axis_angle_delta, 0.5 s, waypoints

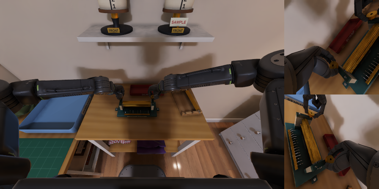R 517 -67 122, -1 -1 -100, 82 57 -1, 20, tips 13 23 104, 20 56 105, 5 56 106, -9 34 52, -18 34 47. L 519 138 123, -1 0 -100, -96 28 1, 20, tips 13 -22 104, 20 -54 105, 6 -55 106, -8 -34 51, -17 -33 47. Base. Head 0 49. Camera 133 1 587, 66 0 -75, 0 -100 0

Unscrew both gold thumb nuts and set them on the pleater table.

right position: 0.1 0.0 0.1; rotation: 0.01 0.00 1.00 49.0; gripper: 0.5; thumb: 0.1 1.1 -0.3; index: -0.1 -0.7 -0.2; middle: 0.0 -0.8 -0.3; ring: 0.0 0.1 -0.4; little: 0.0 0.0 -0.4
left position: 0.0 -0.4 0.0; rotation: -0.01 0.00 1.00 41.1; gripper: 0.5; thumb: 0.1 -1.4 -0.4; index: -0.1 0.7 -0.2; middle: 0.0 0.9 -0.3; ring: 0.0 0.0 -0.3; little: 0.0 0.0 -0.3
base: 0.0 0.0 0.0
head: 0.1 0.0
